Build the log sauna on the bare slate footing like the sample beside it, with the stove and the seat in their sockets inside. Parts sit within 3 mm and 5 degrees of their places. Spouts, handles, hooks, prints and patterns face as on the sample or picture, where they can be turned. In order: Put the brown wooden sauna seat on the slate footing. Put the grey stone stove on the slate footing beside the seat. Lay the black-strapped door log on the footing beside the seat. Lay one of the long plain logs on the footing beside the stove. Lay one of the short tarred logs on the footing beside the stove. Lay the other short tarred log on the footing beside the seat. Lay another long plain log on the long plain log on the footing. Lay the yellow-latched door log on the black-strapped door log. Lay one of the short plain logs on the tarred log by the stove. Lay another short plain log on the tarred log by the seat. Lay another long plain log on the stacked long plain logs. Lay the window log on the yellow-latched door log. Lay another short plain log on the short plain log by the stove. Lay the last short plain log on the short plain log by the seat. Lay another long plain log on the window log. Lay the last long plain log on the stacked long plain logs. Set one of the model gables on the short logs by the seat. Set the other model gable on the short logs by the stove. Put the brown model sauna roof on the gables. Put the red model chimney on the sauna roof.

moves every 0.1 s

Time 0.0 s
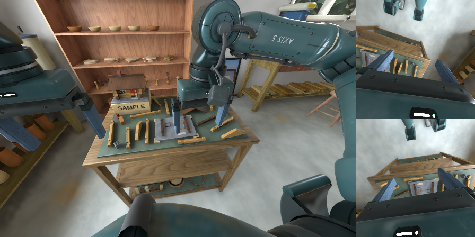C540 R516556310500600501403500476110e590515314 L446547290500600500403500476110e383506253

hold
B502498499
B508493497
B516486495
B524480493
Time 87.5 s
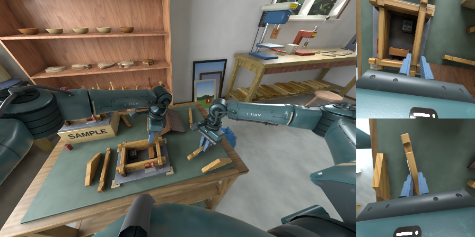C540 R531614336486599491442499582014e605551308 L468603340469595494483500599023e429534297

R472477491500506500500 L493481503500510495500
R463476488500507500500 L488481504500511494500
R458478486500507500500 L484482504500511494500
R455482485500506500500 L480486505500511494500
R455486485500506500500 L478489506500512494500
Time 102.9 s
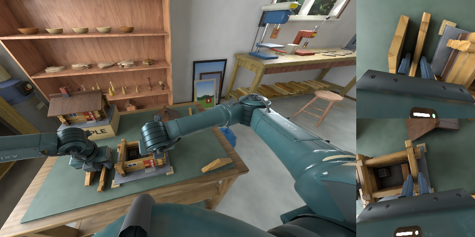C540 R482603327489588546597500524014e559554325 L424620314495599516597500526027e378532260

R500501500
L500501500
R500501500500500500510 L500501500500500500482
R500501500500500500509
hold
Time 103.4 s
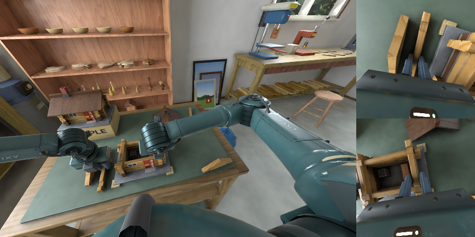C540 R482603327489588546597499524023e559554325 L424620314495599516597500526015e378532260

hold
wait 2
R500497500 L500496500500503500500
R500494500 L500492500500506500500
R500490500499501500500 L501485500500510500500e498490494
R501487501498502499504 L501479500500514500500e498488493
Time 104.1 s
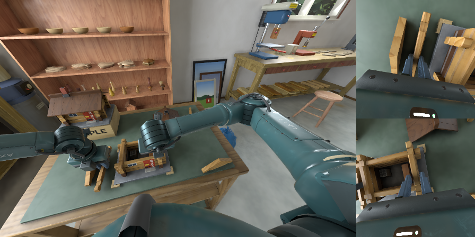C540 R482601327489589545597500524023e559553325 L425616314497599517599500517014e377530259

R503486504498502499500 L500474500500516500500e497487490
R505488509497503499500 L500471501500518500500
R509492515497503499500 L503470500500518500500
R513494520497504500500 L506469500500518500500
R516496525496504500500 L510471500500518500500
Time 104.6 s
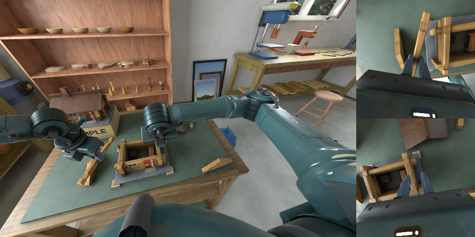C540 R486595333493591541598500518027e563550326 L426601314503599517599500484014e376524253

R519499531496504499500 L515472501500518500500
R520500534496503499500 L519478501500518500500
R521500536496503499500 L522484500500518500500
R522500537497504500500 L523491500500518500500
R522501536497504500500 L523497500500517500500e510494514
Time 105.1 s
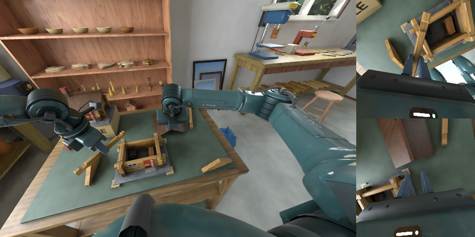C540 R497595351496594534599500511027e573549324 L436590314508599515587501451014e379520256

R522502536496504499500 L523500500500517500500
R522502536496504499500 L523500500500518500500
R521504536497503500500 L523500500500518500500
R522508536497503500500 L523500499500518500500
R522511535496504500500 L523500499499518500500
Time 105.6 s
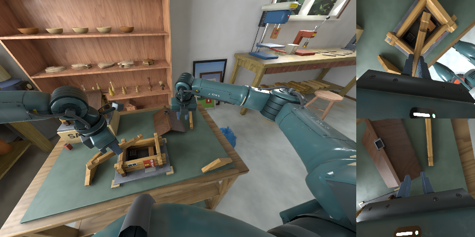C540 R509597371499596527600500505027e577549323 L449590313512599511565501424014e384518265

R522514535496504500500 L522500500500518499500
R520516533497504500500 L522502500500517499500
R518518530497503500500 L522505499500517500500e514500516
R515518525497503500500 L520509500500517500500
R512517520498503499500 L516513500500516500500
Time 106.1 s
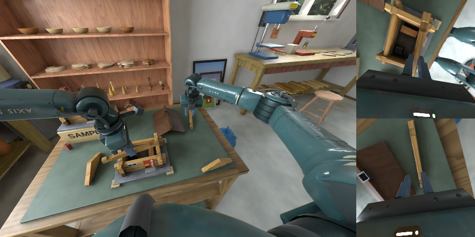C540 R520605388500598519600501498027e572551324 L461592313515599506536500407014e391519273

R508514514499502499500 L511515499500512500500
R505511508499501500500 L506514500500507500500
R503508504 L503510500
R500505501 L501506500
R499502500
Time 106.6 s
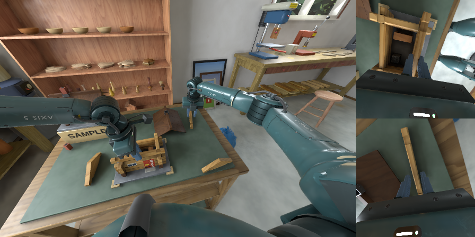C540 R523611393500599517600500496027e569553324 L465598313516599504524500403014e393523277

hold
L500500500
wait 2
R500503500 L500502500
R500506501 L500503500
R500509501501500500500 L500505500
R500511500 L499507500
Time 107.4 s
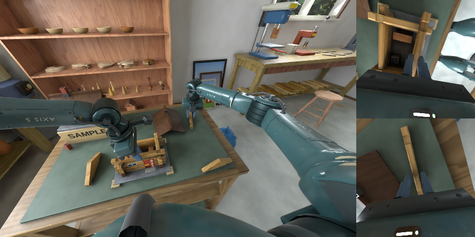C540 R523614393500598518600500496027e568555324 L465600313516599504524500403014e394524277

R500512499 L499508500
R500510500 L500507500
R500506500 L500504500
R500503500 L500502500
L500501500
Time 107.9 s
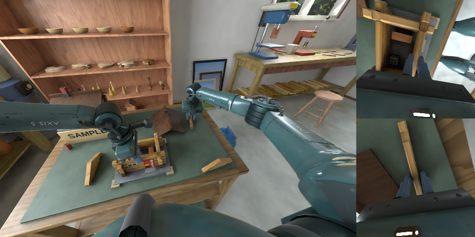C540 R523618393500598518600500496027e568557324 L464603313516599504524500403014e394525278

hold
R500500500500500500483 L500500500500500500510
L500500500500500500509
hold
hold
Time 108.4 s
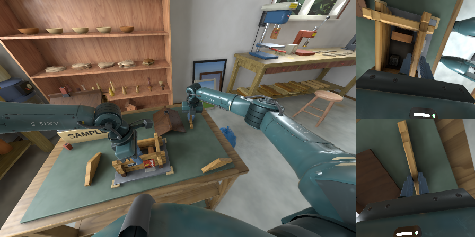C540 R523618393501598518600500496014e568557324 L464603313516599504524500403023e394525278

hold
R500500500500500500495
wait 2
R500498500500502500500 L500498500500498501500
R500494500500505500500 L500495500500494501500
R497488497500509500500 L500490500500489501500
R493482494500512500500 L499485500500485501504
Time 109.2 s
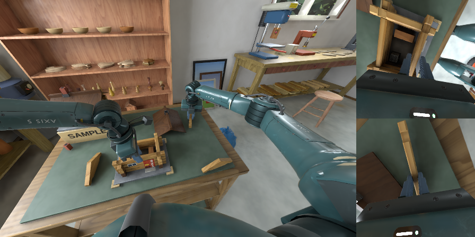C540 R522614392502598518599500485014e568555324 L464599313514599506536500407023e394524277

R487478489500514500500 L496485500499483502500
R480476482499516500500 L492487500499482502500e501486496
R473475477499516500500 L487491500499482502500
R468475473500516500500 L481495500499481502500
R466477472500516500500 L475498500498481502500
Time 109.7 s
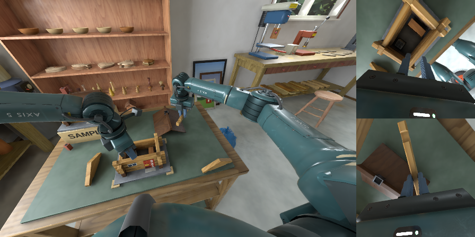C540 R508601380507598517590501457014e564551325 L457595313508599508566501425027e392518274

R467479472499516500500 L471500500498482502500
R467484471499516500500 L469500500499482502500
R467489471500516500500 L470500500499481501500
R467495471500516501500 L470500500498481501500
R466499471499517501500 L469500500498481502500
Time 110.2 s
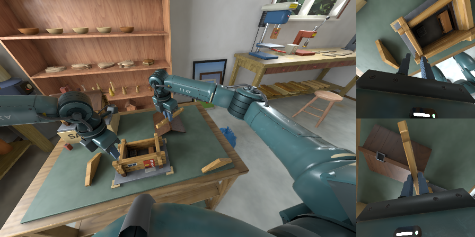C540 R490595365511599513573501431014e553548326 L441595313503600506588501453027e385519266

R466501471499517500500 L470500500498482502500e491499486
R467500471500516500500e472499496 L470501500498482501500e491499485
R467500471500516500500 L470502500498481501500e491501486
R467500472500516500500 L470505499498481501500e491503487
R467500471500516501500 L471509500498482500500
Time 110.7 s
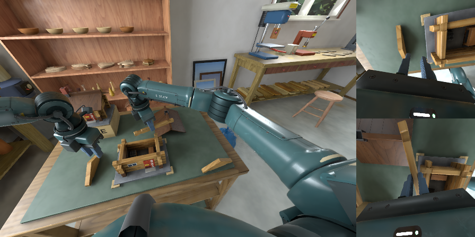C540 R471595349515599509548500412014e536549324 L424596313499600503599501488027e379519258

R468500472500515501500 L472512500498482500500
R471501475499515500500 L475515499498482501500
R476502479500514500500 L479517499498484501500
R484503486500510501500 L486515500499489500500
R491504492500506501500 L492512500500493500500
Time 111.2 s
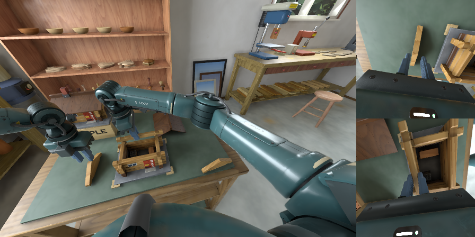C540 R458596338515599504526500403014e523550318 L413604313499600499599501516027e376524254

R496504497500503500500 L496508500
R499503499 L499505500500499500500
hold
R500500500
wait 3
R499500500
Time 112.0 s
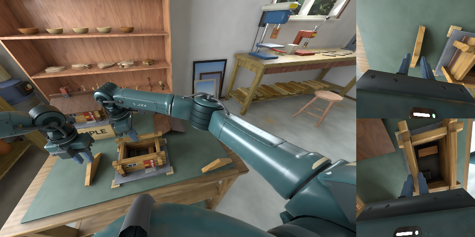C540 R457597337516599504524500403014e521550318 L412606313499600499598501518027e376525254

R499500500500500499500
R499502500
R499504500
R500505500
R500506500
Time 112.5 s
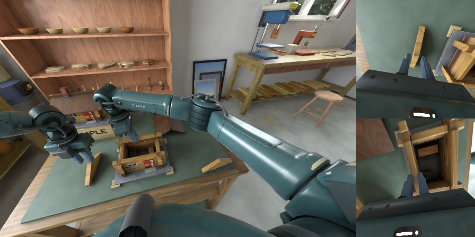C540 R457599337517599504524500403014e520551317 L412606313499600499598501517027e376525254

R500507500
R500506500
R500504500
R500502500500500500510
R500501500500500500509
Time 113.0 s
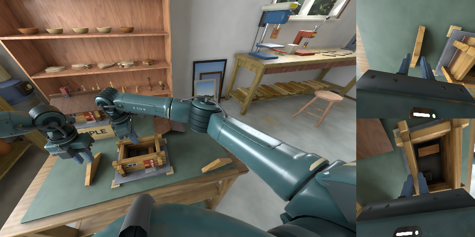C540 R457602337517599504524500403015e520552317 L412606313499600499598501517027e376525254

hold
hold
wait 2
R500498500
R500495501
R500489501500500501500
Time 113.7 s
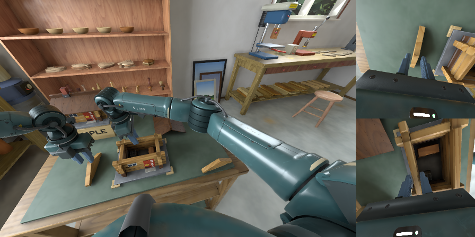C540 R457601337516599504524500403023e520552317 L412606313499600499598501517027e376525254

R502485500500499502504
R508485498499499503500
R515486496499499504500
R527491494499499504500
R536496492498499504500e547499515
